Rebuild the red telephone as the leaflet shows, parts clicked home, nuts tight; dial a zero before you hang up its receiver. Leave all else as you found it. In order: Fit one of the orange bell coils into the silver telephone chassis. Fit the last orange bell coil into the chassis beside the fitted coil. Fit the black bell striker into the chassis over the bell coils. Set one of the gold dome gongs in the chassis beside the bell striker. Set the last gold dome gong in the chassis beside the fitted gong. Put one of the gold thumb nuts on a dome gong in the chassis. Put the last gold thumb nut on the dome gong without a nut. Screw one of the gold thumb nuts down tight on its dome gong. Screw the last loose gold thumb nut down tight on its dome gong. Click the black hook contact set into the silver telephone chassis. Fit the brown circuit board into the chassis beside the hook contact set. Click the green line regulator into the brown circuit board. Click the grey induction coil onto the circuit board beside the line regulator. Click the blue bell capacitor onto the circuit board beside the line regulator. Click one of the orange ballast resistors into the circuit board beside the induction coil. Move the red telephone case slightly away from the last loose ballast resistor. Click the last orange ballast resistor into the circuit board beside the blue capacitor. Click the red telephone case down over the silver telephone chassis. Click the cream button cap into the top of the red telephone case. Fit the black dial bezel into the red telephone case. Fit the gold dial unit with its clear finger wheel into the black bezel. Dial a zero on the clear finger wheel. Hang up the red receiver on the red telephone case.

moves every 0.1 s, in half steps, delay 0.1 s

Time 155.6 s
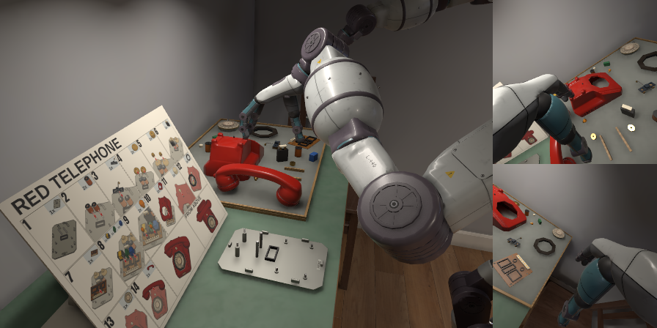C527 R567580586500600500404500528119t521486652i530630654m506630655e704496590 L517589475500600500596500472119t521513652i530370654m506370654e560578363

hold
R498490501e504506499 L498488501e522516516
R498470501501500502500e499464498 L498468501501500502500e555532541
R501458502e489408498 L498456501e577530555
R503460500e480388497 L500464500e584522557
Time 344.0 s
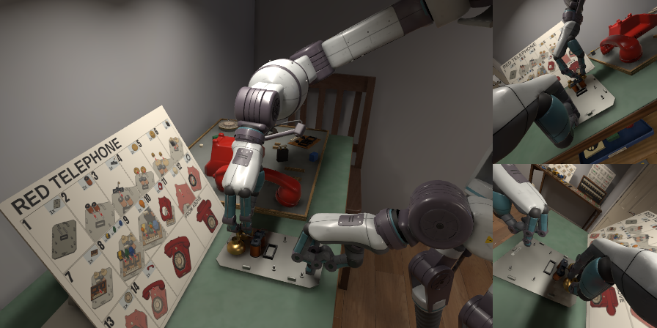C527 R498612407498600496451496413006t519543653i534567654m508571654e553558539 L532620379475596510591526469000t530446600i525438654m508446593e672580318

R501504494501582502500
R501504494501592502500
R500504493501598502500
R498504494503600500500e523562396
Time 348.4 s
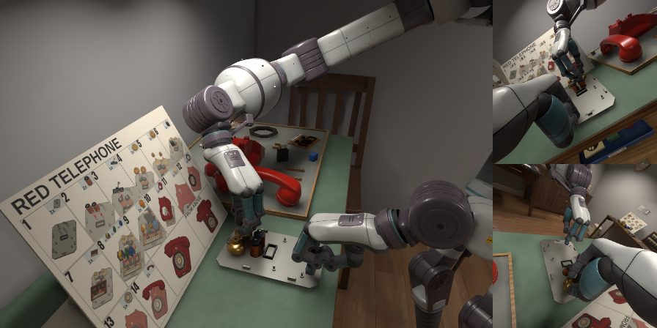C527 R498612407503600496544495410010t521539654i533569654m510569655e543550524 L532620379475596510591527469000t530446600i525438654m508446593e672581318

R500504500501562502500t501505499i500500499m500498499
R502502499500574500500t501509498i499498498m500494498e529518560
R502502499498576501500t502514496i499497498m500492497e548552544
R500502497498576501500e568586522
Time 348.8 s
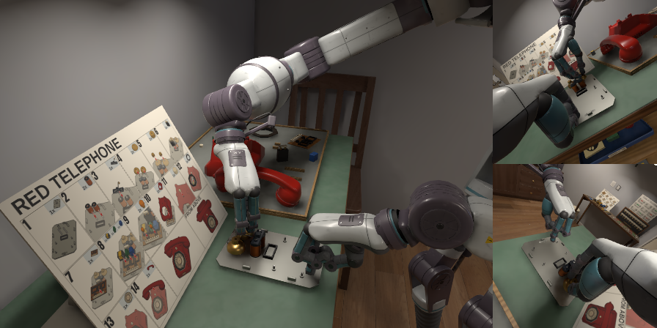C527 R498612407500600497499497400007t521541653i533568654m509570655e549555535 L532620379475596510591527469000t530446600i525438654m508446593e672581318

R500504497498578501500e566584506
R500504497501580502500
R502504496501582502500m499493497
R502504496501588502500
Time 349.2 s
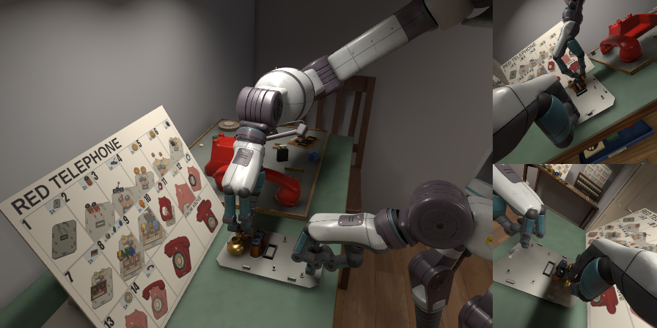C527 R498612407498600497444496417006t520542653i533567654m509569655e560570534 L532620379475596510591526469000t530446600i525438654m508446593e672580318

R502504496502594503500
R501504494502598503500
R501504494504602502500
R501504494503592500500
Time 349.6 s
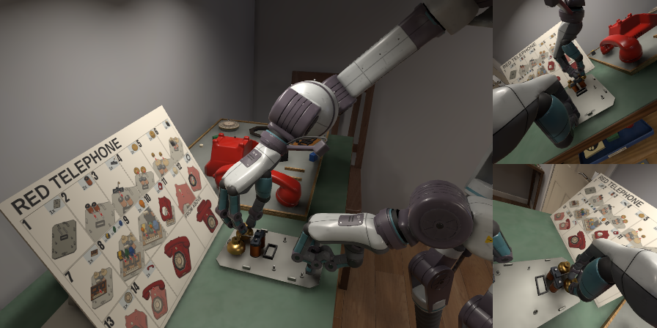C527 R498612407495600498404495472006t520542653i533567654m509569655e570584518 L532620379475596510591526469000t530446600i525438654m508446593e672581318

R501502494503570500500
R502502496504544502500t502505499i500499500m500496499e505512442
Rt500499500i500499500m500499500
R500502497503502498500i500501500m500500499
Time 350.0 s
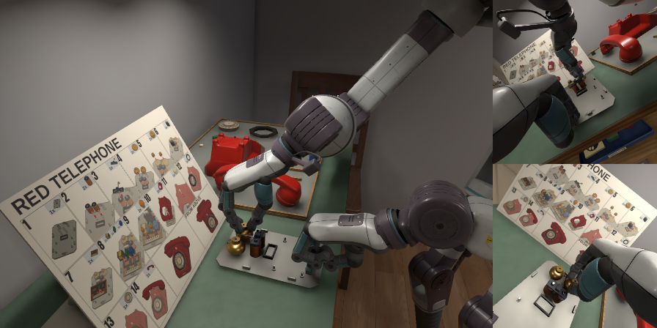C527 R498612407494600501402494517006t520542653i534567654m509570655e572588505 L532620379475596510591526469000t530446600i525438654m508446593e672581318

R500500497t500499500m500500499
R500494497502486499500t500499500i500501499m500501499
R500488497500466500500t500498500i500501500
R499488498499442498500t500495500i500505500m500503499
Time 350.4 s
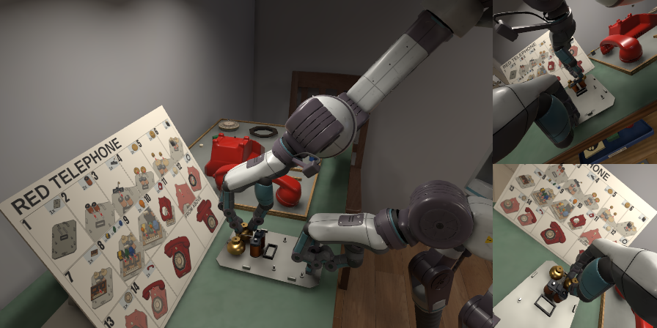C527 R498611407495600502401494509010t520541653i534568654m509573655e571586509 L532620379475596510591526469000t530446600i525438654m508446593e672581318

R498496501499420498500t501497500i500508500m500506499e477462594
R498502504499406498500i500507501
R498502504498400497500t501501500m500503500
R498502504498402497500
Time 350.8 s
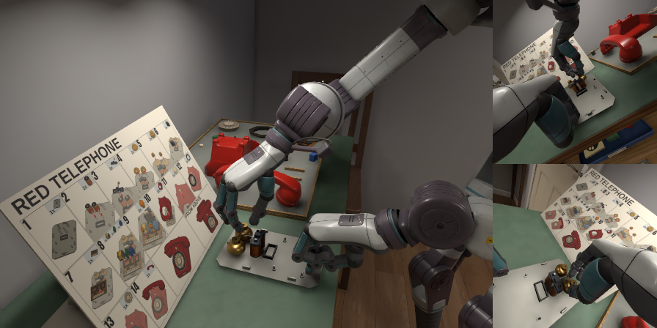C527 R498610406495600500413496451020t520537653i534576654m509578654e564577528 L532620379475596510591527469000t530446600i525438654m508446593e672581318

R495500504496410498500i500501500
R494502502496416495500
R494500502496420495500
R494500502496422495500
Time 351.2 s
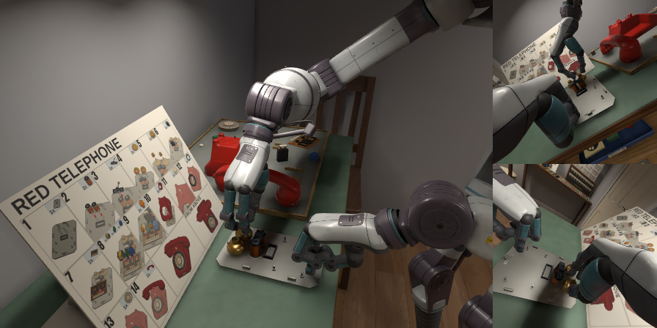C527 R498610407497600497462496408019t521538653i534577655m509578654e556564535 L532620379475596510591526469000t530446600i525438654m508446593e672581318

R496502501498422497500e458456476
R496502501499420496500
R494500502500422497500
R496502498500432497500
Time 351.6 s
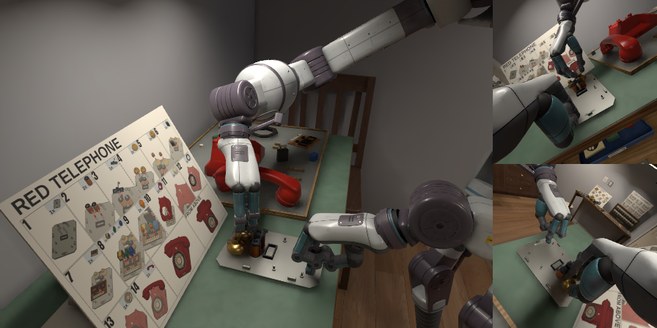C527 R498610407500600496519496402019t521538653i534578655m509578654e548557528 L532620379475596509591526469000t530446600i525438654m508446593e672580318

R496500498500446497500
R497500500500468497500
hold
hold
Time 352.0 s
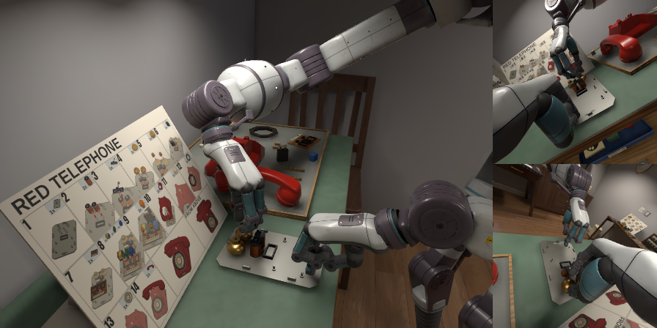C527 R498610407502600496550495413019t521538653i534578655m509578654e545555520 L532620379475596510591526469000t530446600i525438654m508446593e672580318

hold
R497510500
R497516500
R498516501500498500500
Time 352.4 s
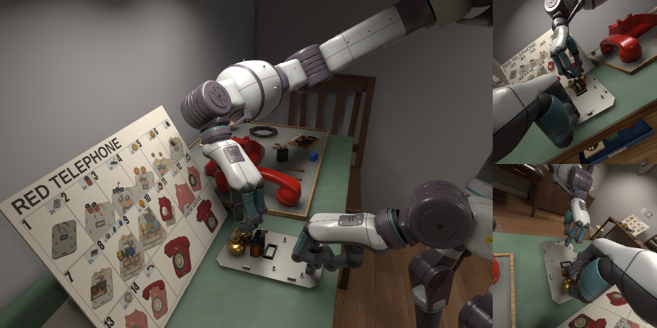C527 R498611407503600496550496413019t521538653i534578655m509578654e545556520 L532620379475596510591526469000t530446600i525438654m508446593e672580318

R498510501i500498500m500499500
R500508500500502500500t501504500i500495500m500495500
hold
R499502498502502499500i500495500m500496500 Li498492501
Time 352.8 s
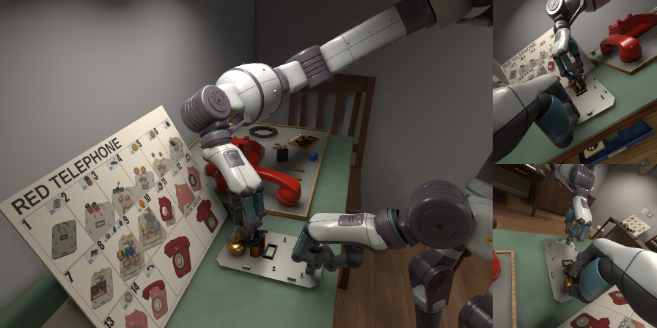C527 R498612408502600496550495413014t521540653i534574655m509575654e545556520 L532620379475596510591526469000t530446600i525438654m508446593e672580318

R497502500500504500500t500498500i500495500m500495500
R499502498500504500500i500495500m500495500
R499502498500506500500i500495500m500501500
R499502498500522500500t500502500i500499499m500499499
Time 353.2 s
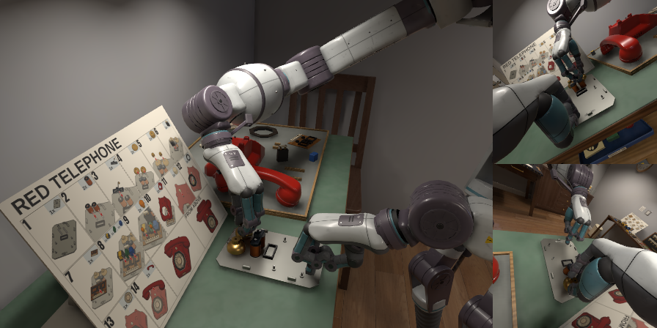C527 R498612407502600496547496412010t521539653i534569655m509571655e546556520 L532620379475596510591526469000t530446600i525437654m508446593e672580318

R498502501500542500500t501507499i499498499m500498499e513506545
R498502501500564500500t501509498
R500502497500578500500t501508498i499497499m499495498e548544552
R500502497498582501500t501508498i499495498m499494498e568574532
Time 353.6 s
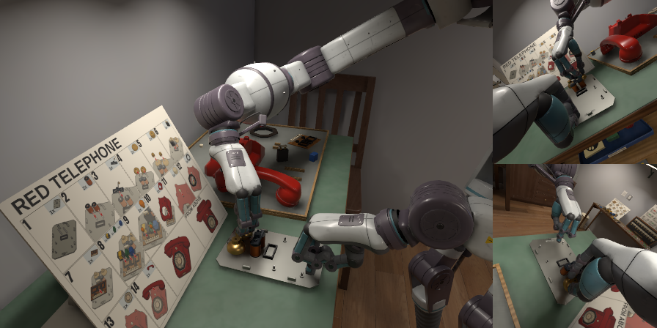C527 R498612407501600497513497401008t521541653i533568655m509571655e551561530 L532620379475596510591526469000t530446600i525437654m508446593e672581318

R500502497498582501500t501509498
R500502497500582503500t502510498e551550512
R500502497501582502500t502511497m500494497
R500502497501584502500t502511497i499496499
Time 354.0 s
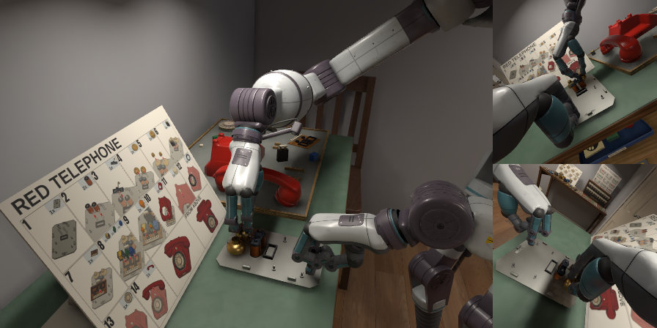C527 R498612407499600496454496411006t521542653i533566654m509570654e563573533 L532620379475596510591526469000t530446600i525438654m508446593e672580318

R499504496502588503500
R499502496502596503500
R499502496502600503500
R499502496502600503500 Li499493501
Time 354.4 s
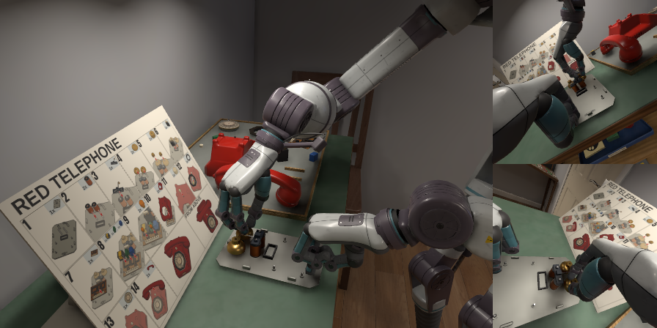C527 R498612407496600498408496460006t521542653i533566654m509571654e573586519 L532620379475596510591526469000t530446600i525437654m508446593e672580318

R499502496504584502500
R499502496504564502500t502509498m499494498e512518419
R500502497504536502500t501504499i500499499m500497499
Rt500499500i500501500m500499500
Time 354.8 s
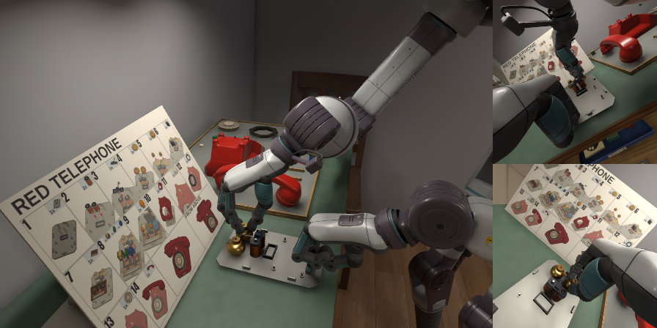C527 R498612407495600500401495514006t520542653i533566654m509571654e577591503 L532620379475596510591526469000t530446600i525438654m508446593e672581318

R500500497502500499500m500501500
R499496498502494499500t500499500i500501500
R499492498502480499500t500499500m500501499
R500488500502462499500t500497500i500502500m500502499
